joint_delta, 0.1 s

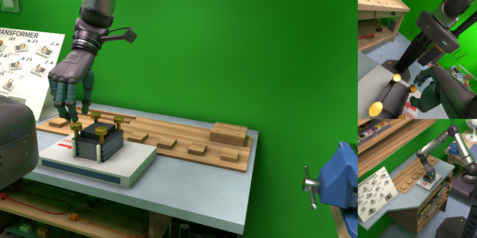R joints 21 55 44 95 -24 81 -149, 417 64 134, 0 0 -100, -100 -3 0, 33, tips 15 22 124, 23 71 126, 6 71 125, -10 41 66, -21 39 59. Torso joints 827. Base. Camera -103 -341 361, 89 29 -34, 33 -94 6

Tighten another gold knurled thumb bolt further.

R474504505523437511436499t500500500i501501499m500500500r500500499l500500499 B500500500
